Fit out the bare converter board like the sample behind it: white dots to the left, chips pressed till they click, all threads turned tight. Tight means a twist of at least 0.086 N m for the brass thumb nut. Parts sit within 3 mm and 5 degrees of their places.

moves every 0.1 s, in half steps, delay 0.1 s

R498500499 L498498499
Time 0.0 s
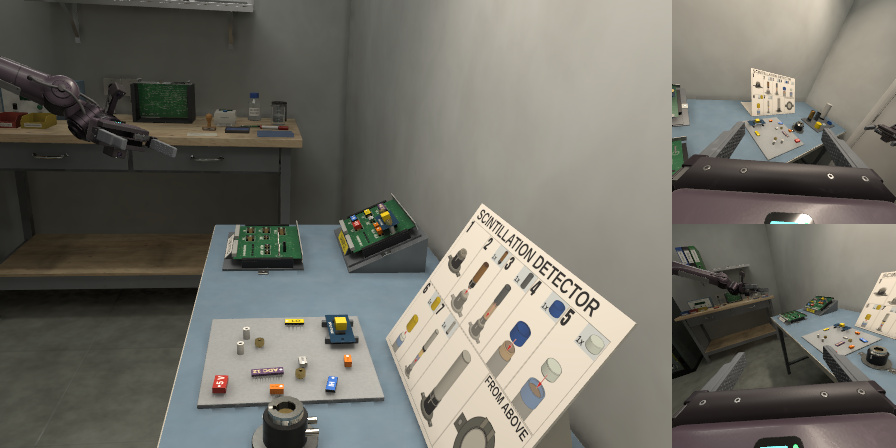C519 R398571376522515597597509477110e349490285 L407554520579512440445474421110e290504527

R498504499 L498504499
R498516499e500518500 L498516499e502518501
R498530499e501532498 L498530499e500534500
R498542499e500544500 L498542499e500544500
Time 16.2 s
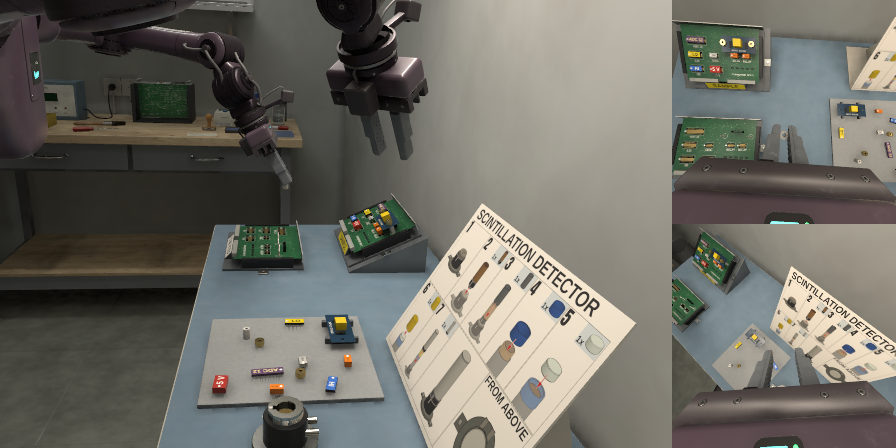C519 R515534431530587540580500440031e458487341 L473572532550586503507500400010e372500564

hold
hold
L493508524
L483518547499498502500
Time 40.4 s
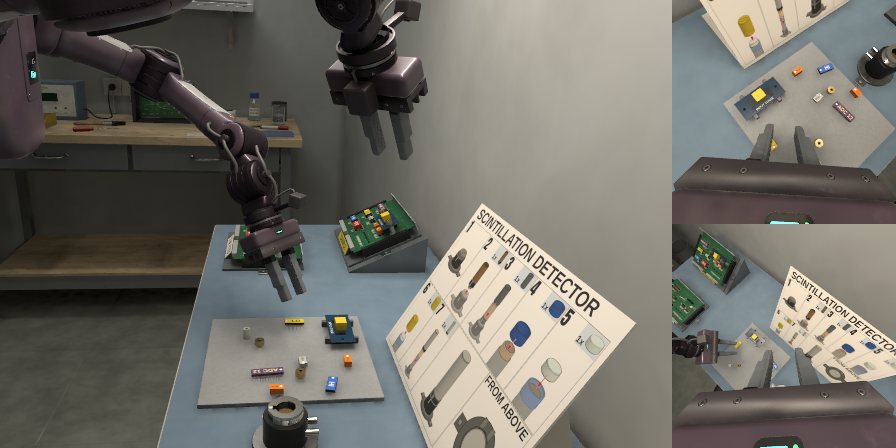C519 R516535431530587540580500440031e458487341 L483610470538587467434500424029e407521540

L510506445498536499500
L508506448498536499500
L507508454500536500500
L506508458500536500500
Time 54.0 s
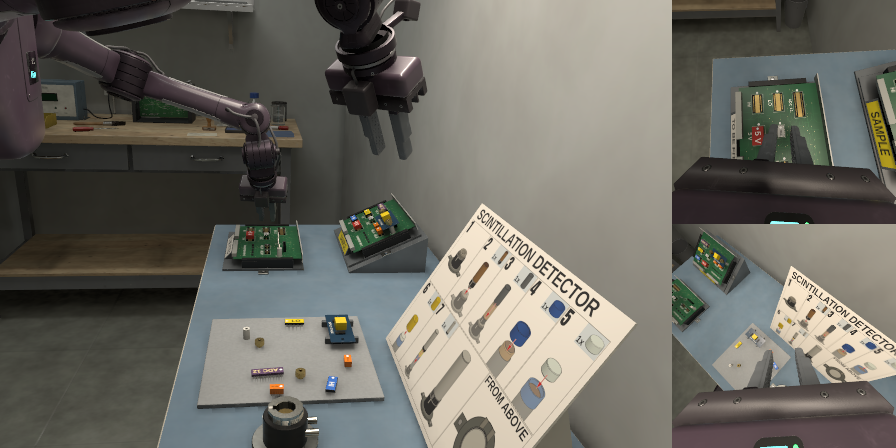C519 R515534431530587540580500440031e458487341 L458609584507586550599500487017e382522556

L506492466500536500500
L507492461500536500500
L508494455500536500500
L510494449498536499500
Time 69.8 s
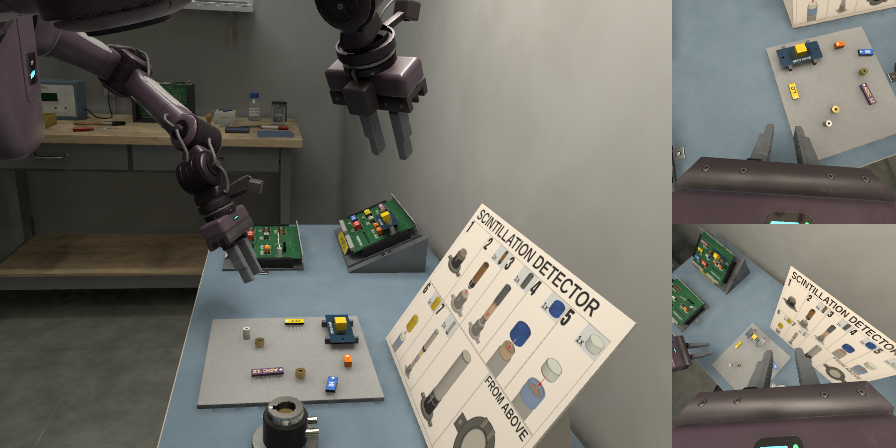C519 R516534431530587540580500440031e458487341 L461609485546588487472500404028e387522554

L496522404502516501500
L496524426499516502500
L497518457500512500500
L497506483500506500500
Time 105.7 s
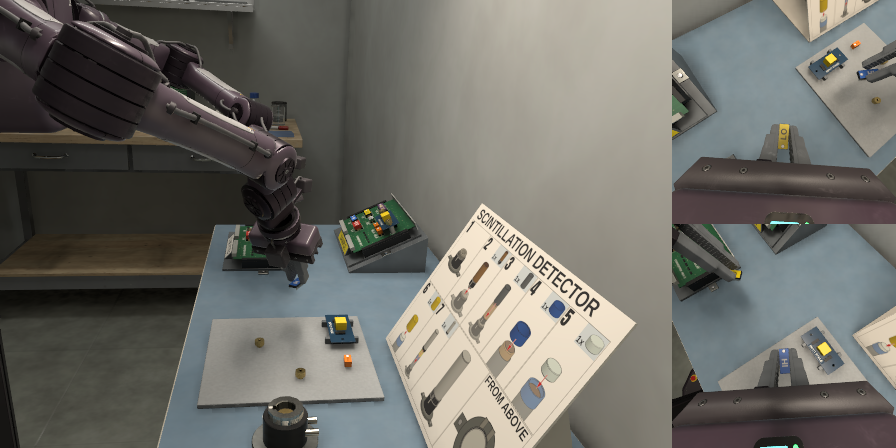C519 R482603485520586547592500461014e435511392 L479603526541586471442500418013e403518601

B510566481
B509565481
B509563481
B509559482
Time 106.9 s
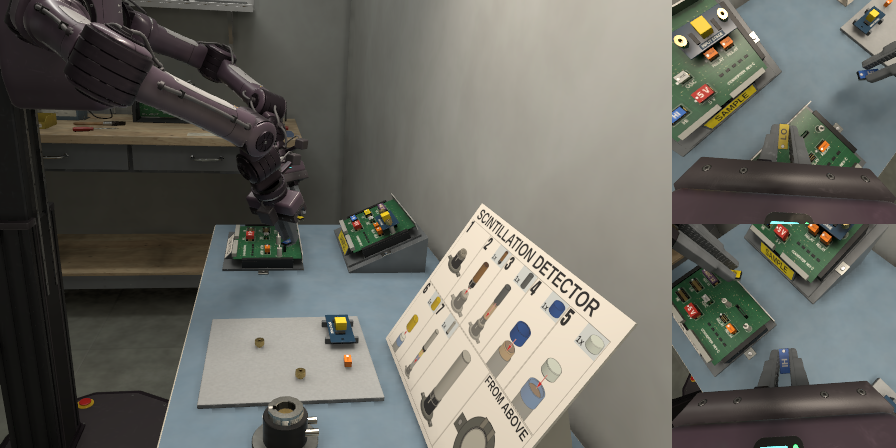C519 R476603532526586544586500449014e417511446 L478603574537586466432500426013e412518657

hold
hold
L486498510500510500500
L474500528500520500500
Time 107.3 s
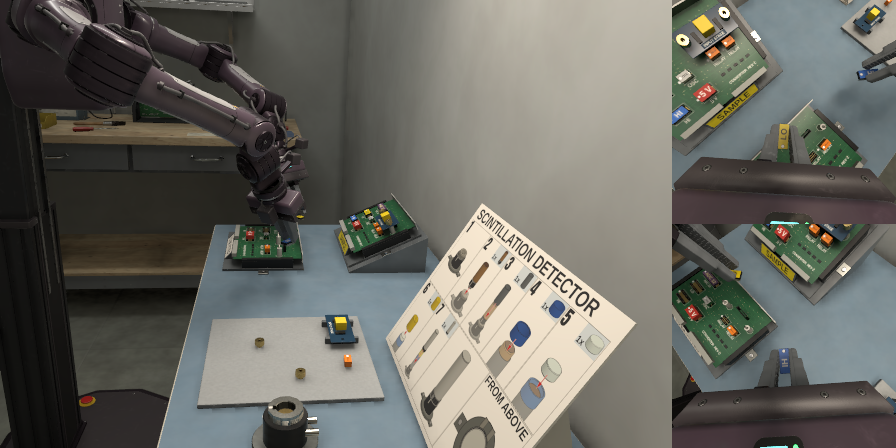C519 R476603532526586544586500449014e417511446 L477603574536586465430500429013e412518658

L464502548498526499500
L455504557498532499500
L450506561500536500500
L450506558500536500500
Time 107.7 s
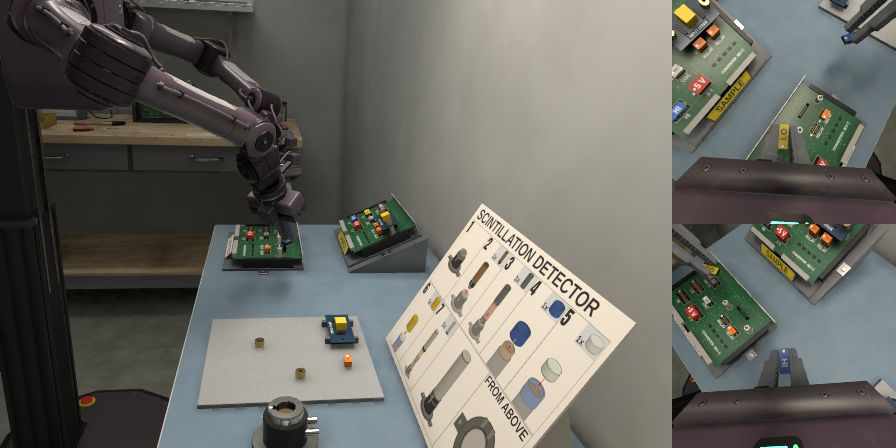C519 R476603532526586544586500449014e417511446 L468604586527586457415501447013e404514668

L452510554500536500500
L456512552500536500500
L459514547499536502500
L463514541499534502500
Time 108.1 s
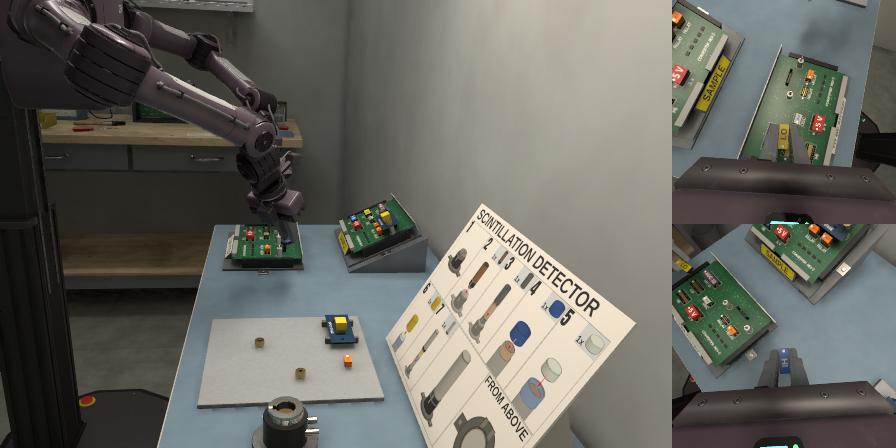C519 R476603532526586544586500449014e417511446 L459607597514586451404500472013e397511674

L474512528500528500500
L483510518500522500500
L488506507500512500500
hold
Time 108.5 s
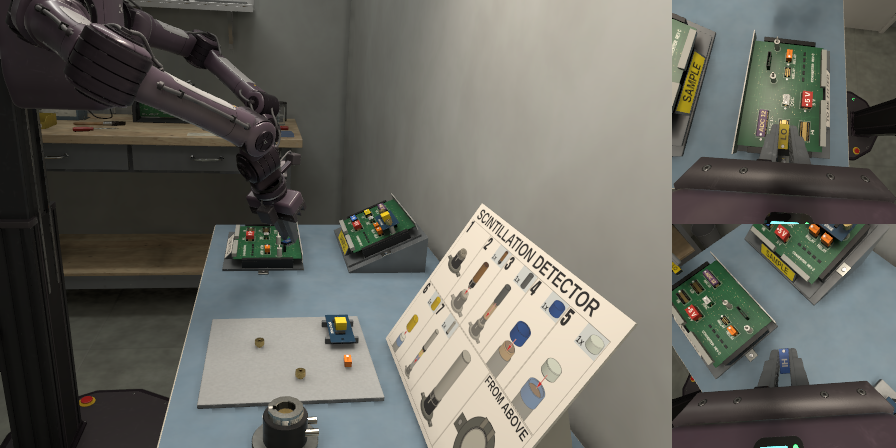C519 R476603532526586544586500449014e417511446 L455609602506586449401500489013e397510675

hold
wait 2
L500498500
L502498501
hold
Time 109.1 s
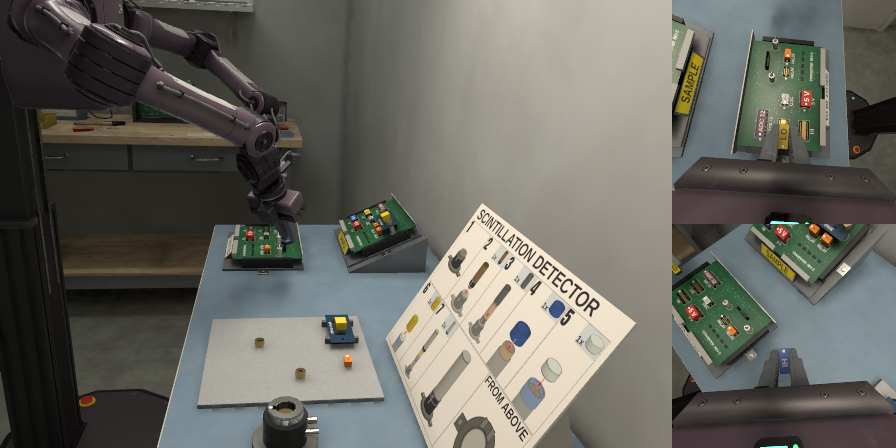C519 R476603532526586544586500449014e417511446 L455609602506586449401500488013e397510675

hold
hold
L497514486
L498528477
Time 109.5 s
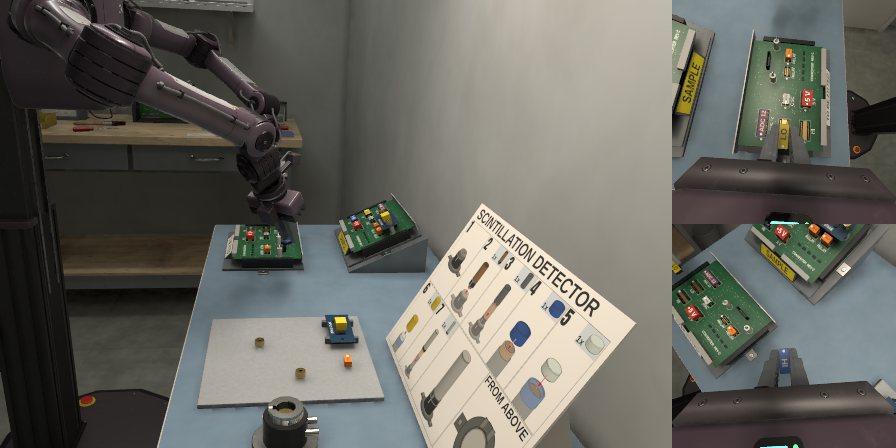C519 R476603532526586544586500449014e417511446 L455610601506586449401500488013e398511674

L498534482
L498532492
L497526498
L497518501
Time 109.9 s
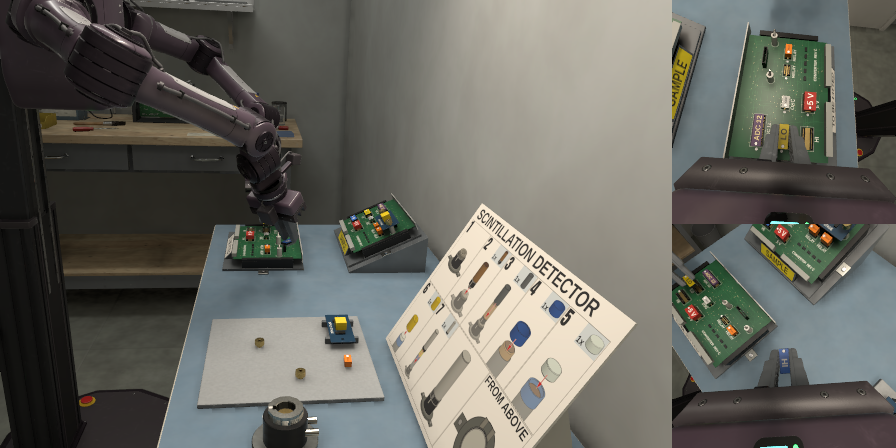C519 R476603532526586544586500449014e417511446 L455617598506586449401500488013e400515671

L497512501
L497510501
L498508499
L498506499
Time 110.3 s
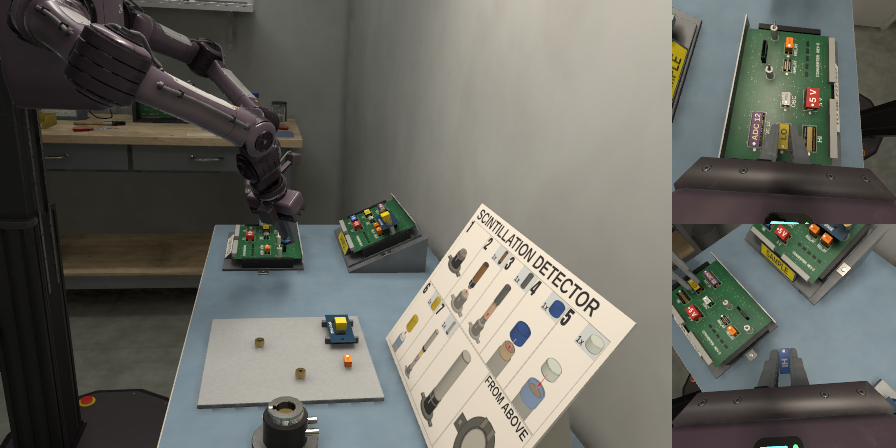C519 R476603532526586544586500449014e417511446 L455620598506586449401500488013e401516670

hold
hold
L497506501
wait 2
L497512501
L497520501
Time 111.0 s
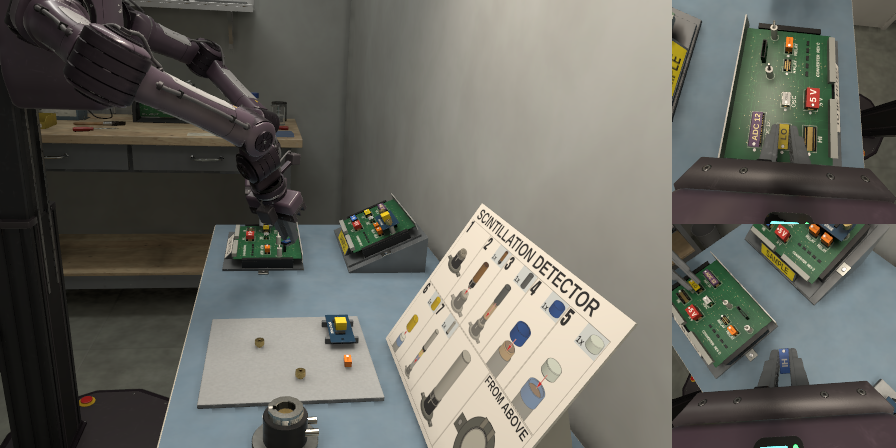C519 R475603532526586544586500449014e417511446 L455620598506585448401500488013e401516670

L497530501
L497536501502500501500
L497536501
hold
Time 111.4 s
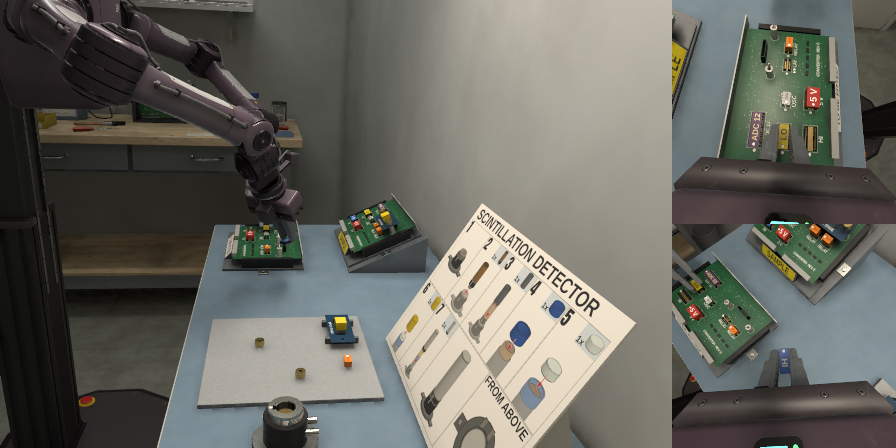C519 R475603532526586544586499449014e418511447 L455621598506585447401500489014e401517669

L497522501
L497510501
L497500501
L497494501
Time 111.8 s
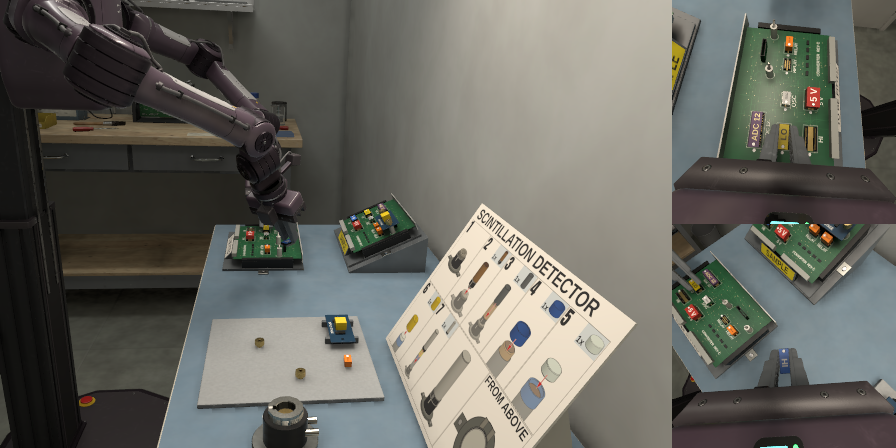C519 R476603532526586544586500449014e417511446 L455621598506585448401500489013e401517670

hold
L498492499
hold
hold
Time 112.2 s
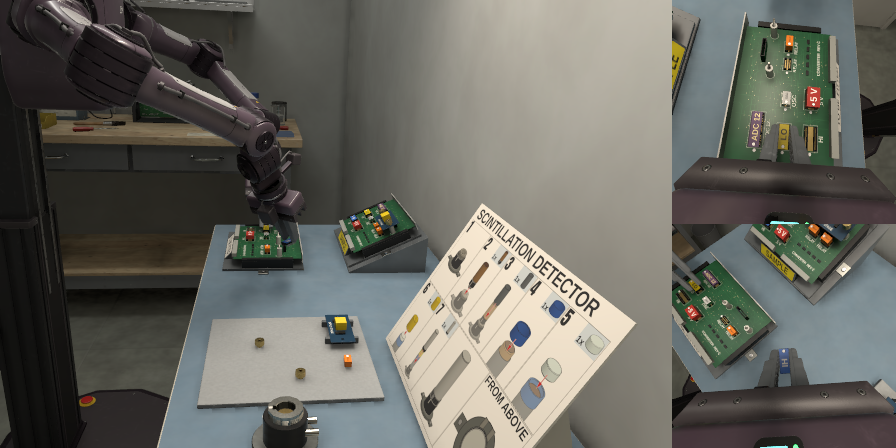C519 R476603532526586544586500449014e417511446 L455621598506586449401500489013e401516670

hold
L498492499500500500510
L497492501500500500506
hold
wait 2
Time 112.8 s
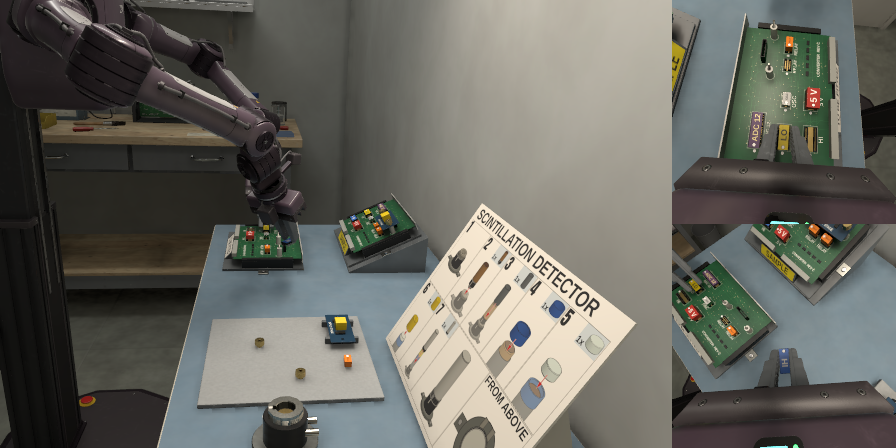C519 R476603532526586544586500449014e417511446 L455619598506586449401500489022e401516670

hold
L497498501
L497488501
L499468502
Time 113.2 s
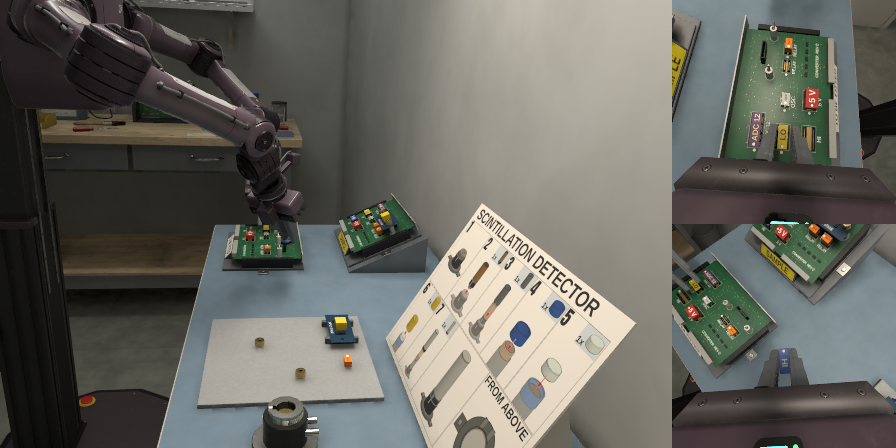C519 R476603532526586544586500449014e417511446 L455618598506586449401500489019e401515670

L497448501
R491498513500496500500 L497428501500494500540
R480498537500490500500 L501410503500484500500
R467500564500484500500 L500402507500480500500e475456527
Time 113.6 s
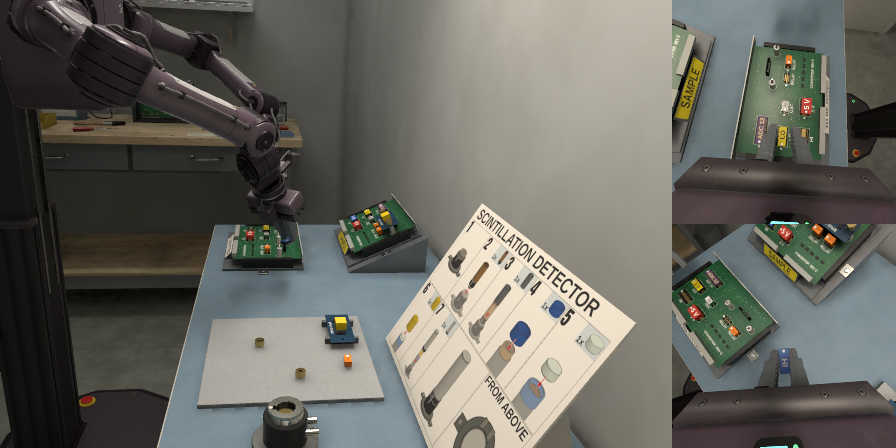C519 R474603536524586545588500452014e419512448 L455603598509586449402500483019e396509676

R457502587500478500500 L499400512500478500500
R452502598501476498500 L500400514502476501500
R452504598501476498500 L502400518502476501500
R450504597500476500500 L502402523500474500500
